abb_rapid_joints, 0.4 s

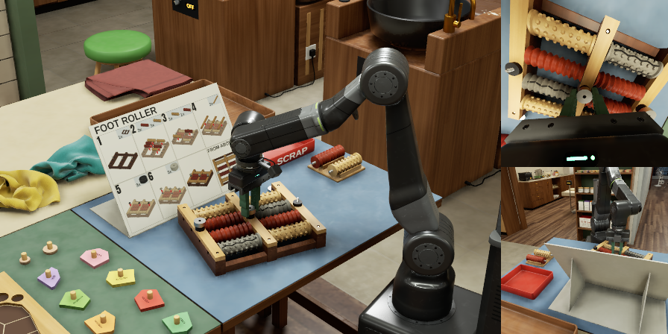R joints -24 24 89 0 67 -151, 493 121 80, 0 0 -100, 9 100 0, 27. Torso joints 299. Base. Camera -529 1541 1168, 51 -71 -48, -81 -58 -1
MoveAbsJ [-24.0,24.5,88.8,0.0,66.7,-150.8], vmax, fine, tool0;
g_MoveTo 27.0;
Set_torso [299.4];
Set_base [0.0,0.0,0.0];

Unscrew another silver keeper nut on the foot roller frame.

MoveAbsJ [-24.0,24.4,88.8,0.0,66.8,-166.8], vmax, fine, tool0;
g_MoveTo 42.0;
Set_base [-0.2,0.1,0.0];
